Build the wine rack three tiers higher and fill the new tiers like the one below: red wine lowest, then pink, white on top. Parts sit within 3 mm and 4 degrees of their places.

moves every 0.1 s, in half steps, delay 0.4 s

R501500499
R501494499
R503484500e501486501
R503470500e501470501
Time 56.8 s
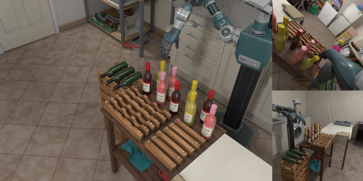C541 R550712578500600499432500426096t515488623i521606624m504606625r487607622l472604602e607656668

R504456499e499462501
R503446497e499460501
R501448499e499460501
R501456499e499460501
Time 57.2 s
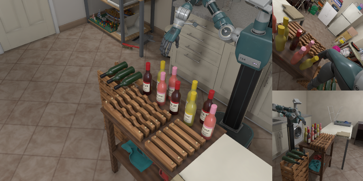C541 R550710578500600499432500426096t515488623i521606624m504606625r487607622l472604602e607655668

R501458499e500460500
R501460499e501462501
R503460500e500464503
R504458499e500462503
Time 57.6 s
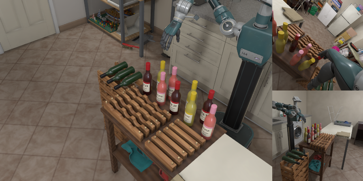C541 R550699578500600499433500426096t515488623i521606624m504606625r487607622l472604602e607646668

R503458497e499462501
R501462499e499462501
R501472499e499462501
R503484500e499476501
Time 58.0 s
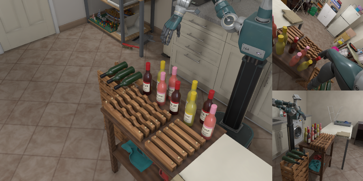C541 R550690578500600499432500426096t515488623i521606624m504606625r487607622l472604602e607637668

hold
hold
hold
R503498497
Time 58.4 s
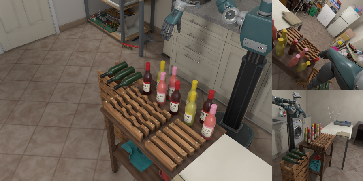C541 R550683578500600499432500426096t515488623i521606624m504606625r487607622l472604602e607628668

hold
B504499498
B514498494
B527496488
B539495483
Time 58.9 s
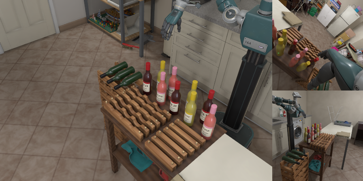C541 R550683578500600499432500426096t515488623i521606624m504606625r487607622l472604602e607627668

B547493479
B551492477
B551492477
B548493478
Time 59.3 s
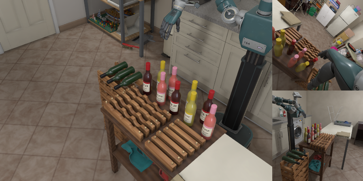C541 R547682578500600499431499427096t515488623i521606624m504606625r487607622l472604602e604627666

B541494481
B531495486
B519497491
hold
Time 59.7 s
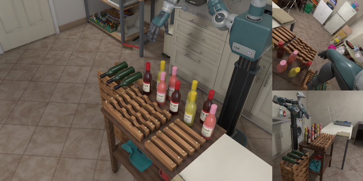C541 R528683572500600499427500432096t515488623i521606624m504606625r487607622l472604602e593627657

hold
hold
hold
hold
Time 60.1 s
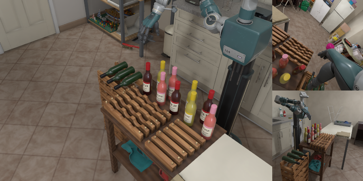C541 R516683570501600499424500436096t515488623i521606624m504606625r487607622l472604602e585627652

hold
hold
hold
hold
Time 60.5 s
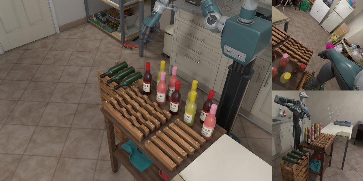C541 R518683571500600499423499436096t515488623i521606624m504606625r487607622l472604602e586627652

R499502496497498503500t500503501i500497501m500497500r500497500l500498501
R491506492492498506500t500508501i500492501m500491500r500491500l500494503
R484514487486496514500t500512501i500489501m500488500r500488500l500492504
R482524484482494524500t500512500i500488500m500488500r500488500
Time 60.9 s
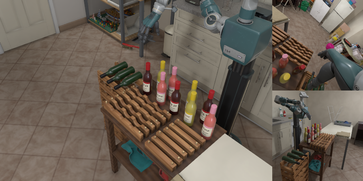C541 R517683570500600499423500436096t515488623i521606624m504606625r487607622l472604602e585627652

R482530482479494530500t500511500i500489500m500488500r500488500l501495502
R482530482477494531500t500512500i500489500m500488500r500488500l501493503
R482532482477494531500t500514500i500489500m500488500r500488500l500488503e494544520
R482534482477492531500t500512500i500489500m500488500r500488500l500485502e486594534
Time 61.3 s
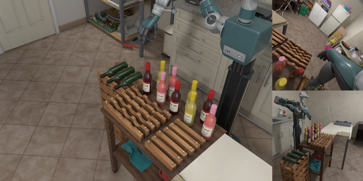C541 R514685568493599492425489434083t515498624i521595626m504596625r488596622l472598606e585629653

R482536476476492530500t500510500i500490500m500490500r500494500l500487500e480624534
R482536470477494528500t500508499i500495499m500497499r500495500e476622521
R486540455482496524500t500499500i500497500m500498500r500497500l500501500e465610507
R490546436486496520500t500499500i500498500r500497500l500498500e446596489
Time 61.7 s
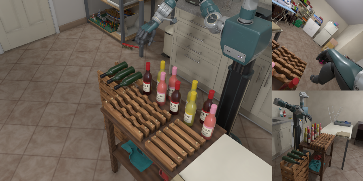C541 R509692564472592475434462435053t515513624i521581626m504581625r488581622l472586610e586634656

R493548419490496513500t501513498i500492499m500495500
R500548407494498506500t500503500i500498500m500499500
R505544398500500500500t501513497i500494499m500496499
R510542394504500496500t499494501i500504501m500501500
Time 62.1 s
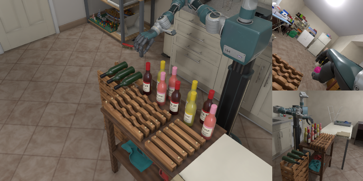C541 R504700556457580459446441440039t515520624i521574625m504575625r488574622l472578609e580660661

R514540392507502490500
R518538394508502486500
R521536394511502483500
R522534392513502482500e421490381
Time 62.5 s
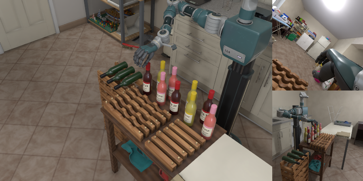C541 R504710535455578456449437441025t516529623i521568625m504571625r488573622l472575609e561671652

R524532391514502480500e430486374
R525530392516504479500e445488371
R525530392517504477500
R525530392515504476500
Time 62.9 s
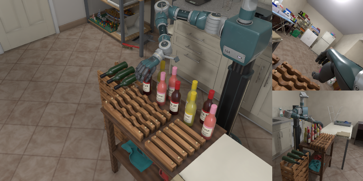C541 R507719512464585462441448438036t514522624i521572626m504572625r488573622l472575609e539670630

R525532392515502476500
R525534395515502476500
R525538395514504475500
R524540397514504475500
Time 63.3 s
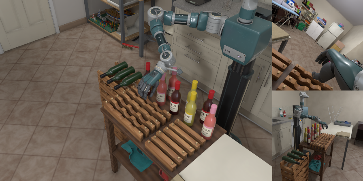C541 R512726489478594474432466434036t514521624i521573626m504572625r488573622l472575609e526667601

R524544400514502475500e522500378
R522550401513502476500e534508378
R521554405513504476500
R522566412511504475500
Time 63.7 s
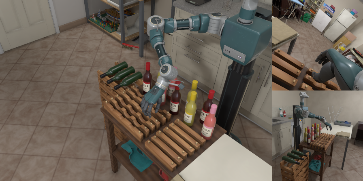C541 R517735467497599485426488434036t514521624i521573626m504573625r488573622l472575609e524668574

R521572425510504476500
R515578445507502479500
R510572467503502486500
R506560489501502493500
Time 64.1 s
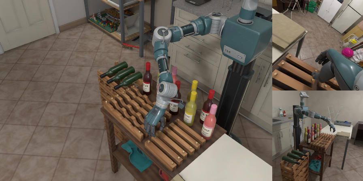C541 R523746445516599496425509435036t514521624i521573626m504573625r488573622l472575609e531671548

R503538500
R503516503500500500500
hold
hold
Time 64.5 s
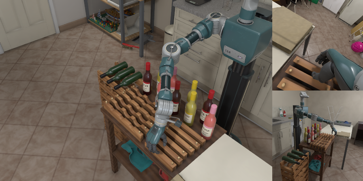C541 R526762435530595500426523436036t514521624i521573626m504573625r488573622l472575609e543685531

hold
hold
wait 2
R504498501
R506498503
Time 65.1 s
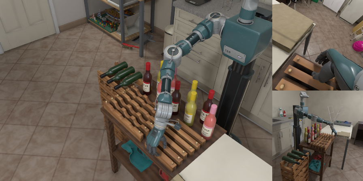C541 R526765435531595500426524437036t514521624i521573626m504573625r488573622l472575609e545689529

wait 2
R503498500
hold
R500504500
R497508500
R500506500501498499500
hold
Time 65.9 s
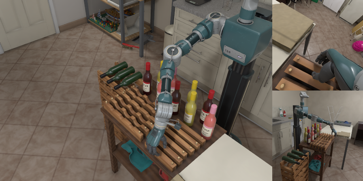C541 R526765435531595500426524437036t514521624i521573626m504573625r488573622l472575609e545688530

R504498501500500500500
R504498501
hold
hold
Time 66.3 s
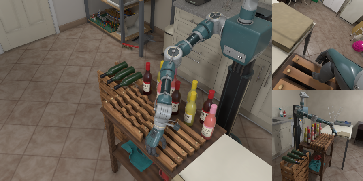C541 R526766435531595500427524436036t514521624i521573626m504573625r488573622l472575609e546689529

R503500500
R503502500
R503508500
R503514500
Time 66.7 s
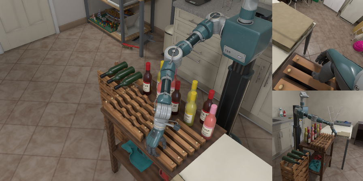C541 R526766435531595500427524436036t514521624i521573626m504573625r488573622l472575609e546690529

R504524501
R504530501
R503530503
R503522500
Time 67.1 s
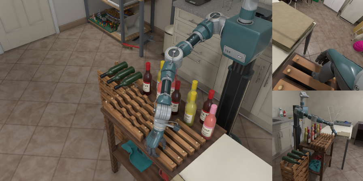C541 R526768435531595501427524436036t514521624i521573626m504573625r488573622l472575609e546690528

R503514503
R504506501t501500500
R503502500
hold
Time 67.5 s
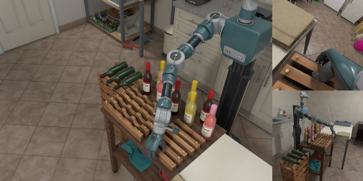C541 R526774435531595500427525436036t514521624i521573626m504573625r488573622l472575609e549694527

hold
hold
hold
Rt501511501i501495501m499495501
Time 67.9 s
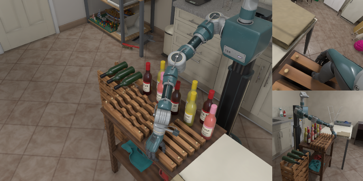C541 R526776435531595501427525436037t515521624i521573626m504573625r488573622l472575609e551696526

Rt502518497i501490498m500490497
R503498503t502521496i501490498m500490497
Rt501521494i500490497m501490496
Rt500521494i500490497
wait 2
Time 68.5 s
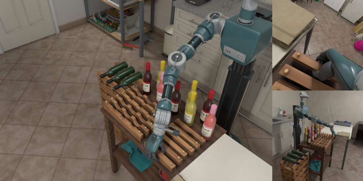C541 R526776435531595500427524436024t516529625i522568626m504568625r488573622l472575609e551696526

Rm500490496
hold
hold
R504474501
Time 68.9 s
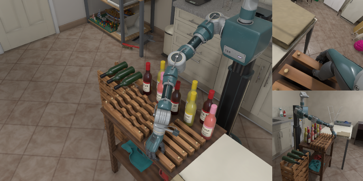C541 R525776435531595500427524436023t516530625i523568625m504568625r488573622l472575609e551696526

R503446503e472464511
R497422508499502501500e459446521
R489412520500506500500
R473412541500514500500
R461426562499520501500
R452444579499524501500
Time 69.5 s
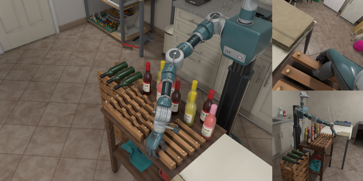C541 R525769435531595500427524436023t516530625i523568625m504568625r488573622l472575609e548692528

R446460588500524500500e456462578
R444474591500526500500
R444482591500528503500
R445490592500528503500
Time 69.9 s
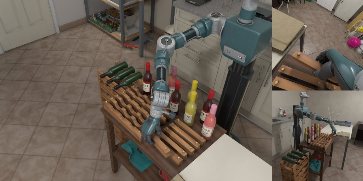C541 R518752445530595496420523445023t516530625i523568625m504568624r488573622l472575609e536680539

R444494593501526501500e482490575
R445496595501526501500e486488574
R449496596500528503500e489490571
R455496599500528503500e493492575
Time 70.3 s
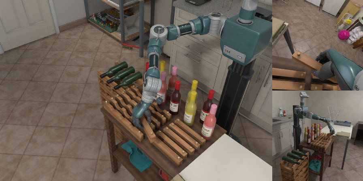C541 R506747464527596489410521462023t516530625i523568625m504568624r488573622l472575609e527673557

R459496601500528503500e497496579
R466498605501528501500e502496581
R472498605501528501500e504496575
R476496606500528503500e509496576
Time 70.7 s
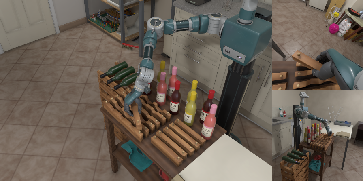C541 R493747485523596484404520482023t516530625i523568625m504568624r488573622l472575609e524671574

R483500608501528501500e513496578
R489500610501528501500
R493498609501528501500
R500498610501528501500
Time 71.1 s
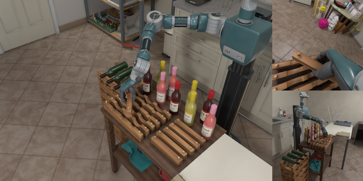C541 R486746508518596479402519503023t516530625i523568625m504568624r488573622l472575609e524669592

R505500609501528501500
R510500609501526501500
R513502609501526501500
R516506609501526501500
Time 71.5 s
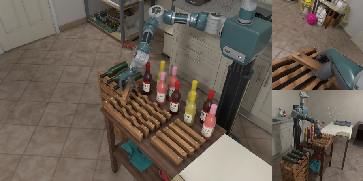C541 R483746531512596477404518523023t516530625i523568625m504568624r488573622l472575609e528669609

R517510607501526501500
R517520607501526501500
R517530605501526501500
R516544598501526501500
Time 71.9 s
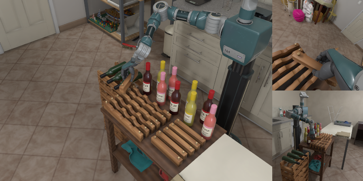C541 R484747555506597475411516542023t516530625i523568625m504568624r488573622l472575609e537670627

R514558588501524501500
R511574574501522501500
R510586558501520501500
R509586537501514501500
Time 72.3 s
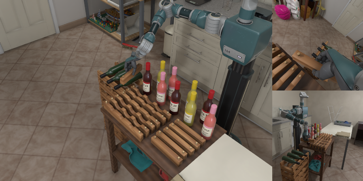C541 R487753578500597475421515559023t516530625i523568625m504568624r488573622l472575609e547670640

R507580521501510501500e469512469
R504564510
R503544503500502500500
R504524501
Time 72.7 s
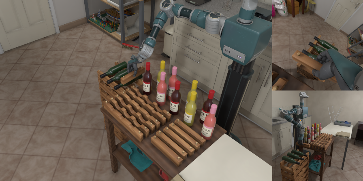C541 R489770593496597476431514571023t516530625i523568625m504568624r488573622l472575609e549671642

hold
hold
hold
hold
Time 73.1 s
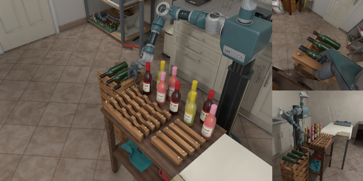C541 R489783595495597476433514573023t516530625i523568625m504568624r488573622l472575609e544674636

R503498500
hold
R503502500
R501506499
R503510497500502497500
R503510497
R501508499500500500500
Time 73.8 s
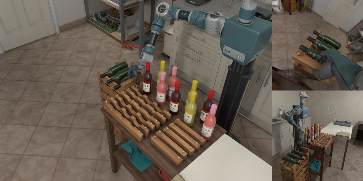C541 R489783595495597476433514573023t516530625i523568625m504568624r488573622l472575609e544675636

R501508501
R503508500
R503510500
R503510500
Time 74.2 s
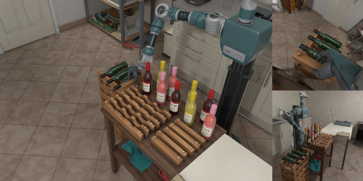C541 R489786595496597476434515574023t516530625i523568625m504568624r488573622l472575609e542675634

R503508500
R503506500e500512497
hold
hold
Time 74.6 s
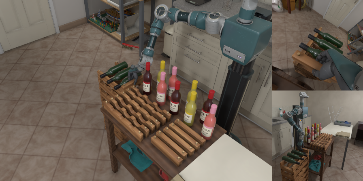C541 R489788595496597476434515574023t516530625i523568625m504568624r488573622l472575609e541676633

R503498500
hold
hold
hold
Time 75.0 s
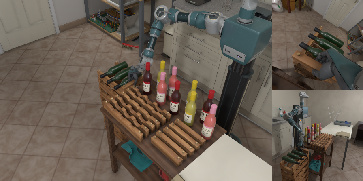C541 R489790595496597476434515574024t516529625i523568625m504568625r488573622l472575609e541678632

Rt500511497i500495499m500494498
Rt500501500i500499500m500499500
Rt500499500i500501500m500501500r500501500l500501500
Rt500499500i500502500m500502500r500502500l500502500
Rt500498500i500502500m500502500r500503500l500503500
Rt500498500i500503500m500502500r500504500l500504500
Rt499492499i499505500m500506500r500505500l500505500
Ri499503500m500504500r500503500l500503500
Ri498501500m500502500r500499500l500499500
Rt500498500r500497500l500497500
Rr500496500l500496500
hold
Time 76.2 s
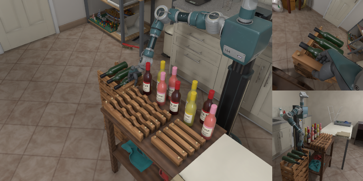C541 R489790595496597476434515574033t516525625i523573625m504572625r488578622l472580609e541678632

hold
R503476500t500501500i500499500r500498500l500498500
R504452501t500506499i500497499m500499500
R506434497500492500500t500502500i500499500
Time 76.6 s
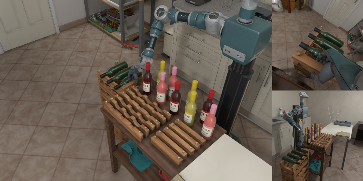C541 R489790595496597476434515574040t515519624i521574625m504574625r488576622l472578609e541678632

R506424489499482499500t500504499i500497499
R503414475494474497500t500509499i500495500m501497500
R501410456494466497500t500499500i500501500m500499500
R497418435493464499500
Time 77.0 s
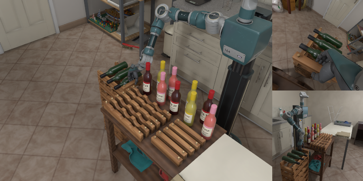C541 R489785595496597476434515574038t515521624i521573625m504574625r488574622l472576609e543676635

R494430418490464499500
R490446405489466497500
R488460398490470499500
R487472394490474499500
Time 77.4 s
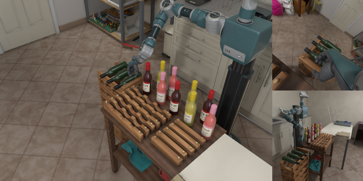C541 R490767590502596474422518560028t515527623i521569625m504572625r488573622l472575609e550671643

R487482394490476499500
R487490391490478499500e453502442
R488494393490478499500
R491494390492478500500
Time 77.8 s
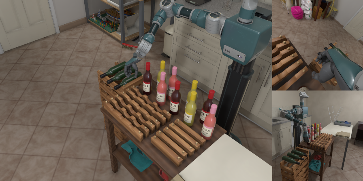C541 R488755570510594468410522537036t515522624i521573625m504572625r488573622l472575609e547671640

R498498391493480499500
R504500391493478499500
R510498391494476497500
R518498391496476496500e472508421
